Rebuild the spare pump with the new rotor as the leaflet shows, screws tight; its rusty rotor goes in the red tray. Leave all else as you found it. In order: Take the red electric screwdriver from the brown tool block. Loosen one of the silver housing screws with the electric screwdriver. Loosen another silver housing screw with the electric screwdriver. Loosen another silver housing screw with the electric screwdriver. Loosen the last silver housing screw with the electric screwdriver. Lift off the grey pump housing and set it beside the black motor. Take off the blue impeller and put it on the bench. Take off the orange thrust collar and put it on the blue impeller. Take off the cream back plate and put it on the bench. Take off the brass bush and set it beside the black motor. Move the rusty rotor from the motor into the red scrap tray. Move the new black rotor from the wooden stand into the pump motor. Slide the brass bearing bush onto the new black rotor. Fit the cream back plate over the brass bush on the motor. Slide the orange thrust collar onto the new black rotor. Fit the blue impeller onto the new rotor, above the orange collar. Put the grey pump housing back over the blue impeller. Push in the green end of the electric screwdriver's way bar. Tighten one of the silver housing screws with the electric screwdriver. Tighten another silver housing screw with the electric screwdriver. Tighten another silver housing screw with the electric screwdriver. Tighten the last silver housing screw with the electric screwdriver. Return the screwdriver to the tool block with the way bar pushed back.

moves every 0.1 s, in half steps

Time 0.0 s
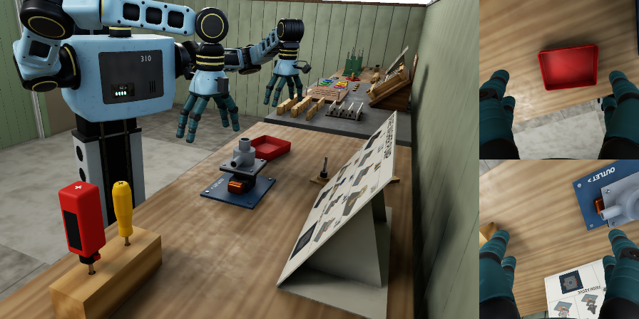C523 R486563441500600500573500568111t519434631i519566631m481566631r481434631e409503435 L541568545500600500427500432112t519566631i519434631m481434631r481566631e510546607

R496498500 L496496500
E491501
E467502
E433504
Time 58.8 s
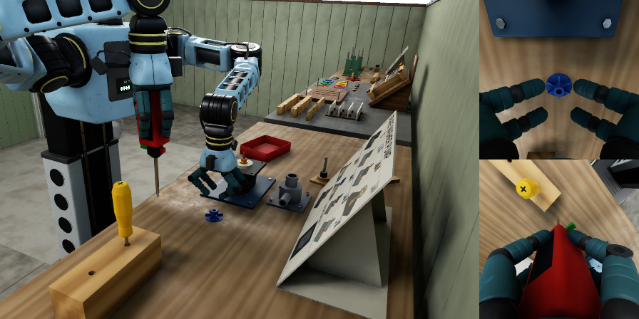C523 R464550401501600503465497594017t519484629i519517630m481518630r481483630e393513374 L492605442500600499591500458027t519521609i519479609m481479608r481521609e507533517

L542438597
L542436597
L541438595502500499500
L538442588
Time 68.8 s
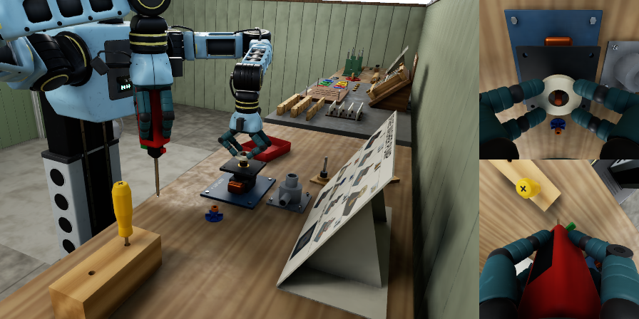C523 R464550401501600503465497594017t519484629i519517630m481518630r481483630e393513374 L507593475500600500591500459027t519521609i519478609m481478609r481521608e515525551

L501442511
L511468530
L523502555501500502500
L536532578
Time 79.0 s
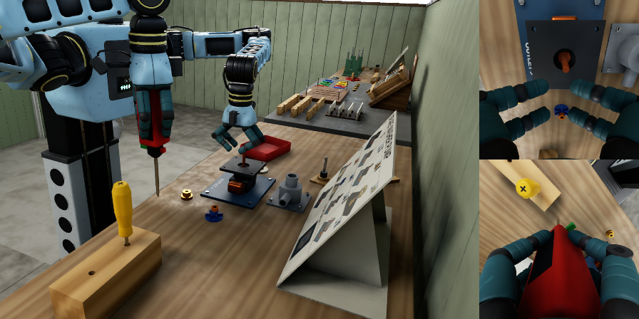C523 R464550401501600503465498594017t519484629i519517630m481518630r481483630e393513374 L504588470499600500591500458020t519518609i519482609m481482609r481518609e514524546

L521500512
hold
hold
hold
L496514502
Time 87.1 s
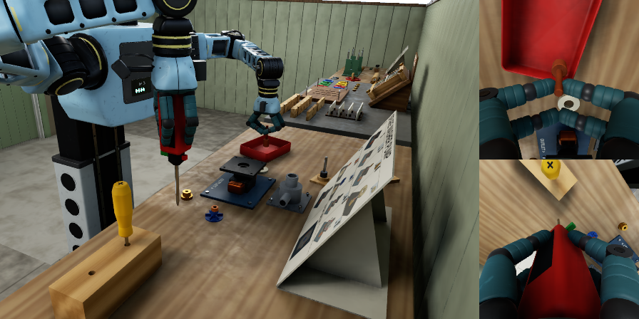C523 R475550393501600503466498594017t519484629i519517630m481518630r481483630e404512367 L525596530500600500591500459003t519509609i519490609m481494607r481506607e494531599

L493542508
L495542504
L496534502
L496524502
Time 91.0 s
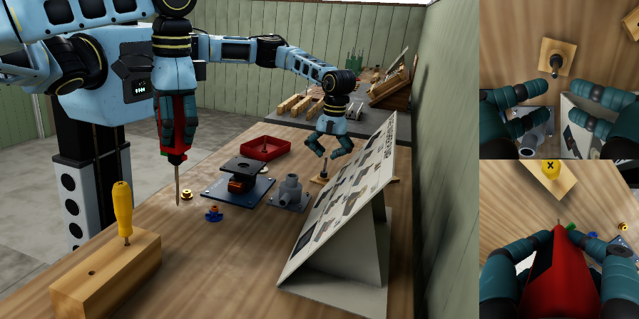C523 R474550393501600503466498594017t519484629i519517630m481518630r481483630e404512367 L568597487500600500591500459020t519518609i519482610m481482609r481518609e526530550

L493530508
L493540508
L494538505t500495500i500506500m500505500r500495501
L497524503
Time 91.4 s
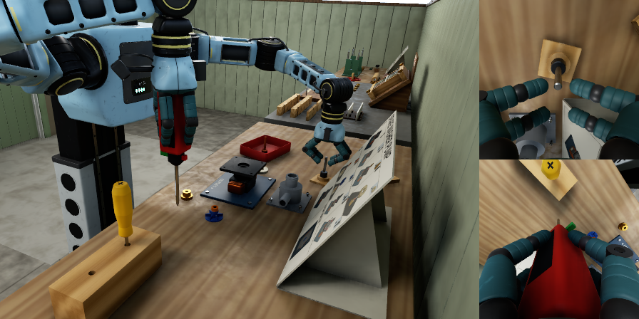C523 R475550393501600503466498594017t519484629i519517630m481518630r481483630e404512367 L567603488500600500591500459018t519517609i519483610m481483609r481517609e525533551

L497514503t500495500m500505500r500495500
Lt500495500i500506500m500505500r500495500
Lt500495500i500505500m500505500r500495500
Lt500495500i500506500m500505500r500495500
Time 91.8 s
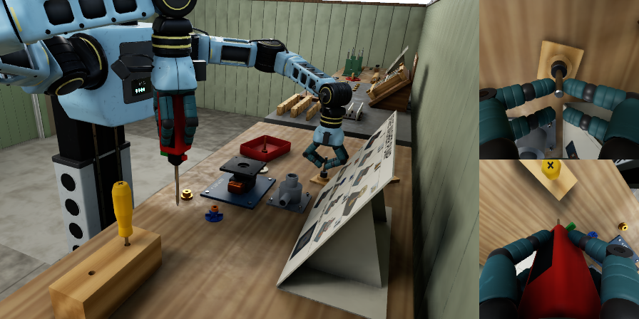C523 R474550393501600503466498594017t519484629i519517630m481518630r481483630e404512367 L567605488500600500591500459005t519510610i519489610m481489609r481511609e525533551

Lt500500499i500500499m500505500r500495500
Lm500505500r500495500
Lt500497498i500504497m500501499r500499499
Lt500495498i500507497m500502497r500497497
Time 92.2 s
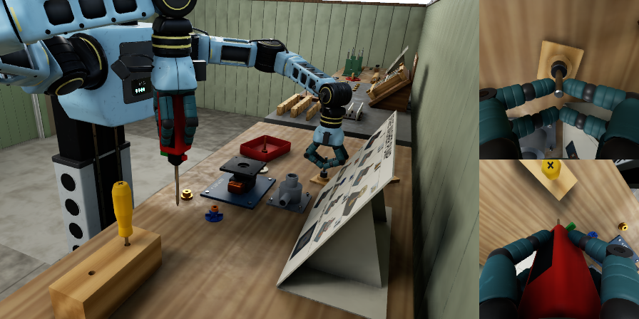C523 R475550393501600503466498594017t519484629i519517630m481518630r481483630e404512367 L567605488500600500591500459005t519510609i519489610m481493610r481507610e525533551

L498496501t500495498i500508496m500503496r500496496
hold
L498494501t500496497r500497497
L499480503
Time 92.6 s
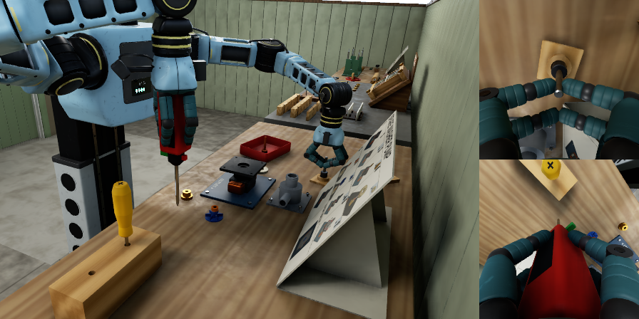C523 R475550393501600503466498594017t519484629i519517630m481518630r481483630e404512367 L567605488500600500591500459003t519509610i519490610m481494608r481506608e525533551

L498462501
L496446500
L490442498
L479446492
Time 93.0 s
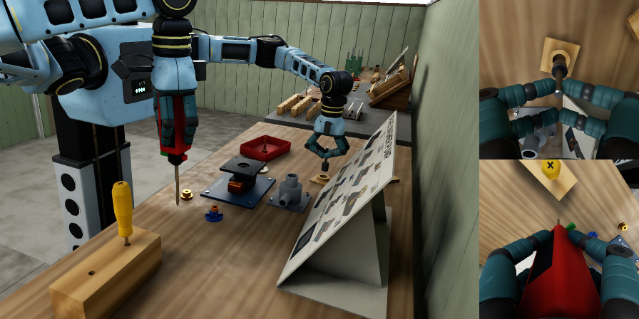C523 R475550393501600503466498594017t519484629i519517630m481518630r481483630e404512367 L566596487500600500591500459003t519509609i519490610m481494608r481506608e525530552

L465456486
L442466474e498478501
L421472464500502500500
L406476455
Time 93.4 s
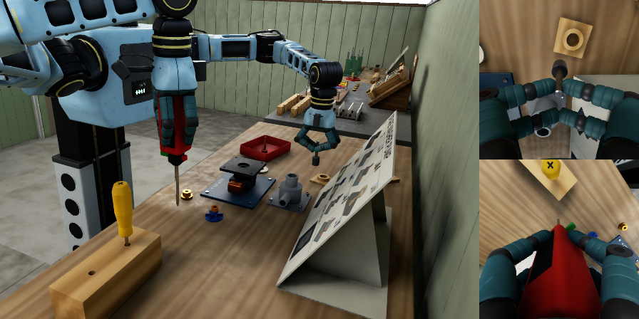C523 R475550393501600503466497594017t519484629i519517630m481518630r481483630e404513367 L556591482501600500591499458003t519509609i519490610m481494608r481506608e525527553

L398476450
L393476450
L395476449
L401478453
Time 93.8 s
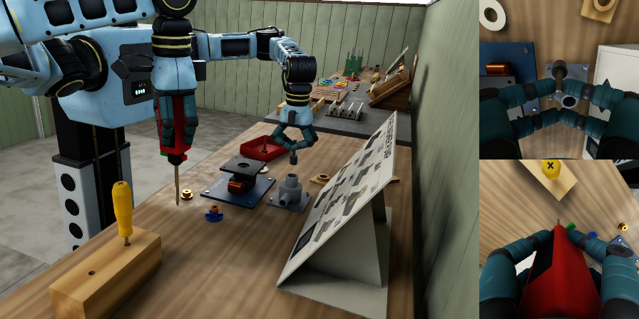C523 R474550393501600503466498594017t519484629i519517630m481518630r481483630e404513367 L538587473501600500591499458003t519509609i519490610m481494608r481506608e525524549

L409480456
L425484466
L442486474
L465490486
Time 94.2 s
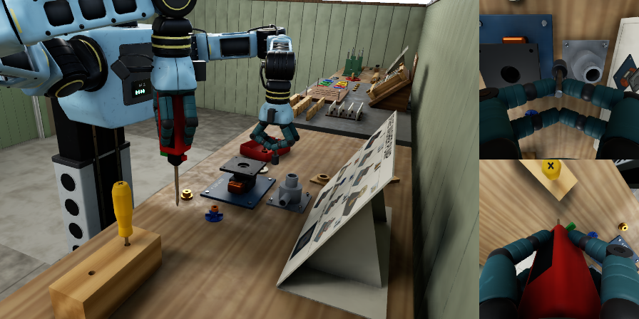C523 R474550393501600503466498594017t519484629i519517630m481518630r481483630e404513367 L525585467501600501591499458003t519509609i519490610m481494608r481506608e526523544

hold
hold
hold
hold
hold
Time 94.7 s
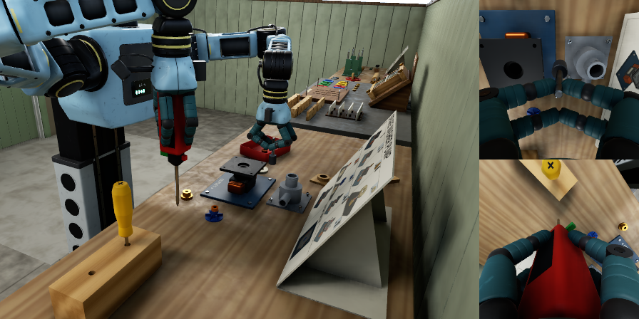C523 R474550393501600503466498594017t519484629i519517630m481518630r481483630e404513367 L524585466500600500591500458003t519509609i519490610m481494608r481506608e526523543

hold
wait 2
B496501500
B484503501
L496496506 B470506503
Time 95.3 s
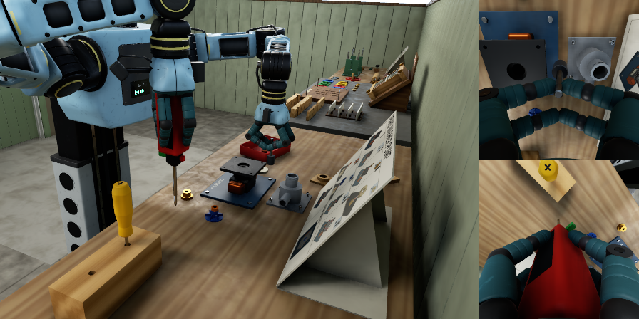C523 R473551395500600503466497594017t519484629i519517630m481518630r481483630e402513369 L522585468500600501591501458003t519509609i519490610m481494608r481506608e524523544

B463508504
B468507503
B481504502
hold
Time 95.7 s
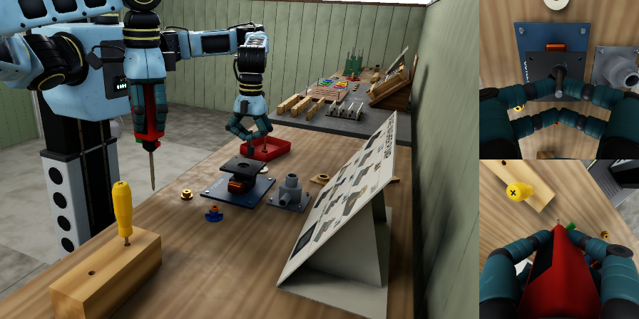C523 R461549405502600502465498594017t519484629i519517630m481518630r481483630e393513376 L510584479501600500591499459003t519509609i519490610m481494608r481506608e513523553

hold
hold
hold
hold
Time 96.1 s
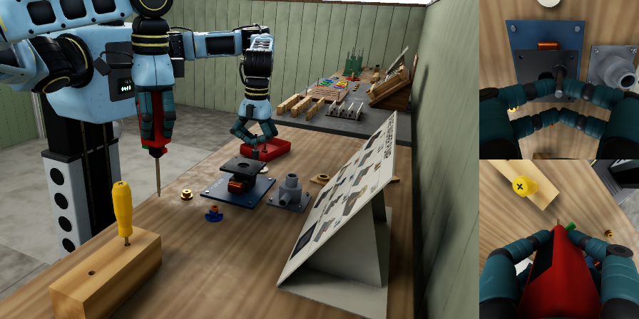C523 R464551402500600503465497594017t519484629i519517630m481518630r481483630e393513376 L512585476500600500591500459003t519509609i519490610m481494608r481506608e513523553

L491492509
hold
hold
hold
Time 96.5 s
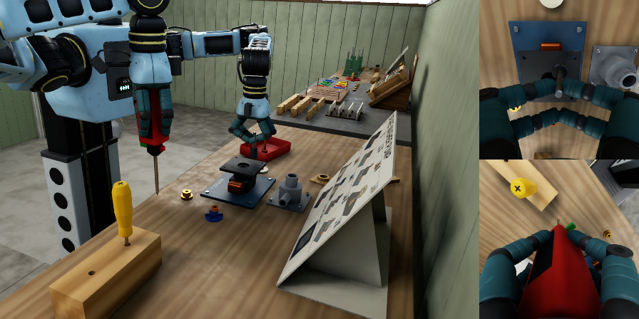C523 R463550403501600503465497594017t519484629i519517630m481518630r481483630e393513376 L512585477500600500591500459003t519509609i519490610m481494608r481506608e513523553

hold
hold
L484494494
L472496482
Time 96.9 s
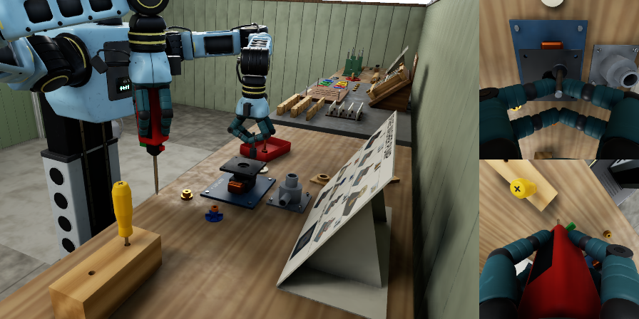C523 R463550403501600503465498594017t519484629i519517630m481518630r481483630e393513376 L511584476500600500591500459003t519509609i519490610m481494608r481506608e513523553

L464500473
L464506474
L473514484
L483520492
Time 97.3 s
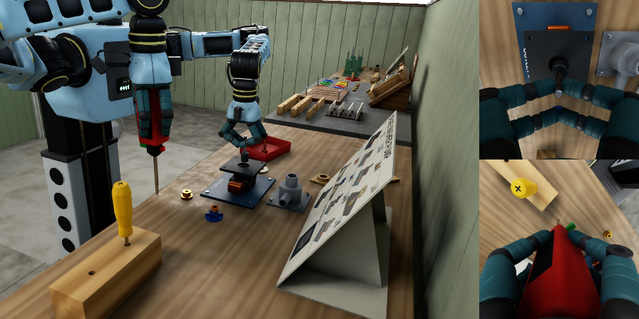C523 R463550403501600503465497594017t519484629i519517630m481518630r481483630e393513376 L505586471501600501591500459003t519509609i519490610m481494608r481506608e513523548

L494516501
L499508503498502501500
L499500503
hold
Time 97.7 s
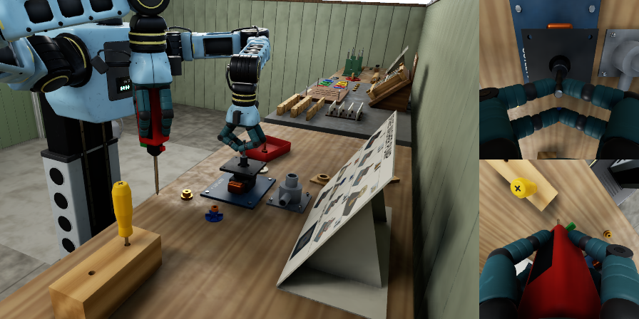C523 R463550403501600503465498594017t519484629i519517630m481518630r481483630e393513376 L505588471500600500591500458003t519509609i519490610m481494608r481506608e513524547

hold
L499496503501498502500
L501498502502498505500
L501502502
L501506502
